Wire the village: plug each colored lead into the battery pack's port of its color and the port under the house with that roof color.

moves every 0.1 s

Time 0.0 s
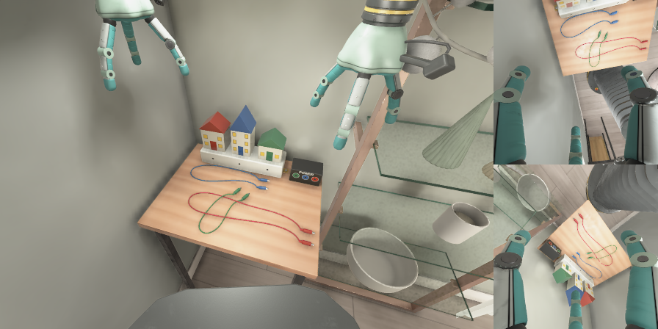C543 R547551336500600500400500496142t500418647i571541647m429541647e603512299 L446539364500600500600500504142t500582647i571459647m429459647e421503302 E498543

R500499499 L500499498
hold
B501499500
R499499498 B502498500
B502497500
R500499499 B502496500
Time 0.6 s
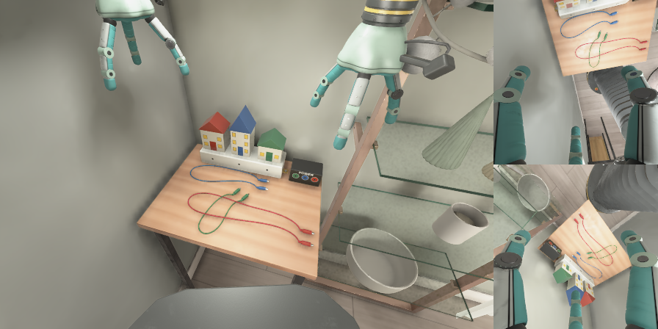C543 R547551336500600500400500496142t500418647i571541647m429541647e603513299 L446539364500600500600500504142t500582647i571459647m429459647e421503302 E498543

B503496500
L500499497 B503496500
B503496500
hold
B501498500
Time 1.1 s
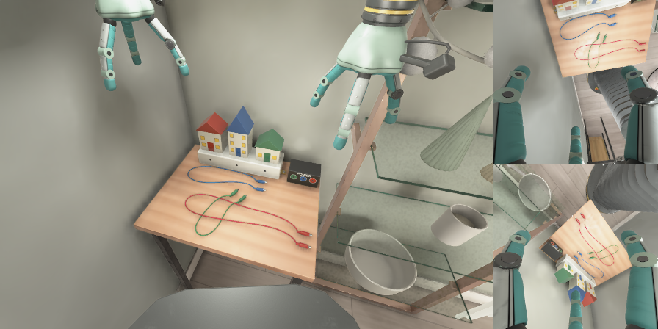C543 R547551335500600500400500496142t500418647i571541647m429541647e603512299 L446539364500600500600500504142t500582647i571459647m429459647e421503302 E498543

hold
hold
hold
R500499499500500500500
hold
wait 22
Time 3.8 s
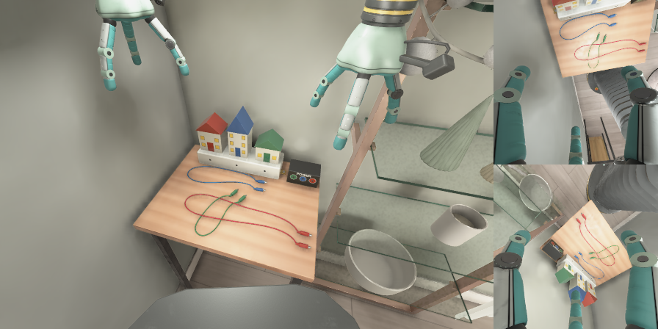C543 R547551336501600500400501496142t500418647i571541647m429541647e603512299 L446539364500600500600500504142t500582647i571459647m429459647e421503302 E498543

L509506500500504493500t500497500i498501500m502501500
L520513503499509486500t500489500i490506500m510506500
L535520506498514475500t500488500i490506500m510506500
L546522509498515467500t500490500i490506500m510506500
L555522511499514460500t500493500i491505500m509505500
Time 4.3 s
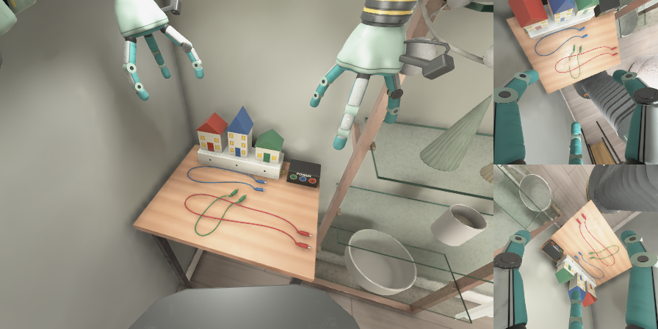C543 R547551336501600500400501496142t500418647i571541647m429541647e603512299 L460545367529596495595470489121t500569647i559466647m441466647e419511306 E498543

L558519512499511457500t500494500i490506500m510506500
L558516512497507454500t500495500i490505500m510505500
L556515512495503452500t500494500i490505500m510505500
L552519511490499451500t500493500i490506500m510506500
L548524509486496452500t500492500i490506500m510506500
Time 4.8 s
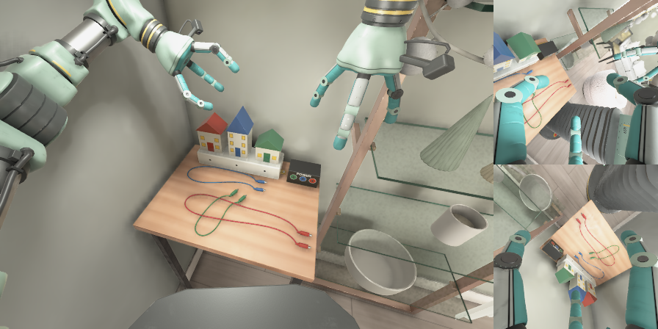C543 R547551336500600500400501496142t500418647i571541647m429541647e603512299 L485552372583555486553416488092t500559647i545474647m455474647e417538315 E498543

L545531507482493456500t500492500i490506498m510506498
L544535506479491460500t500492500i490506493m510506493
L546530509477487463500t500492500i490506489m510506489
L548520515476483465500t500492500i489506488m510506488
L544503523475479468500t500489494i490506492m510506492
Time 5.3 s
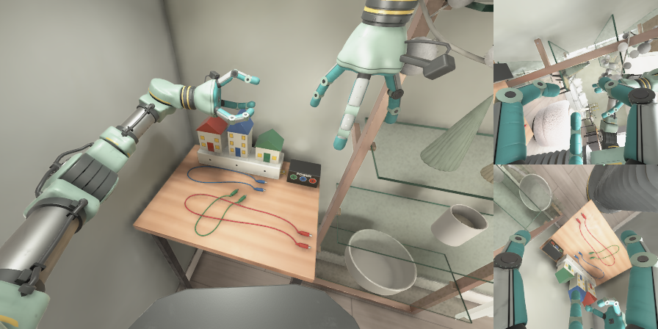C543 R547551335500600500400500496142t500418647i571541647m429541647e603512299 L506563378600496495497403522059t500547647i528484635m471483635e422574316 E498543

L537488530475477471500t500488491i491505496m510506496
L527476536474476473500t500488488i492505498m509505498
L518470539473476474500t500488490i493504499m507504499
L509469540472477474500t500490494
L503470540472478474500t500493497i496502500m504502500
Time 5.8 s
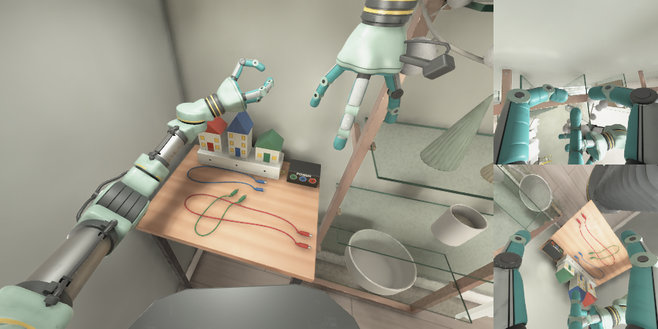C543 R547551335501600500400501496142t500418647i571541647m429541647e603512299 L515553396586464537449429548030t500528633i518490632m482490632e433591313 E498543

L498474537471480474500t500495499i497502500m503502500
L495479535471481475500t500495500
L492485531472483476500t500494500i498501500
L491490527473485477500t500495500
L490496524472486478500t500495500
